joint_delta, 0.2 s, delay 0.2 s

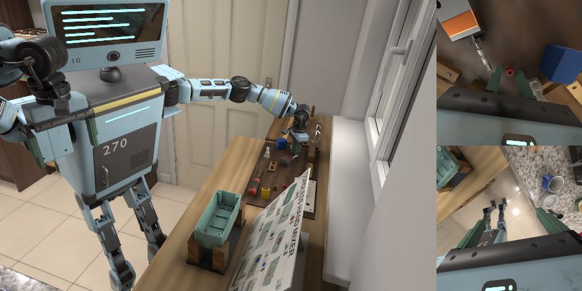R joints 11 138 34 111 143 -91 39, 328 -282 416, 0 0 -100, 0 -100 0, 110. L joints 97 69 -102 48 -79 73 -151, 440 688 20, 0 0 -100, -77 63 0, 32. Torso joints 482. Base. Camera 945 -491 760, -56 66 -50, 76 65 2

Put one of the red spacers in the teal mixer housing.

R501501501499501499500500 L499497500495501503498468 B500500500
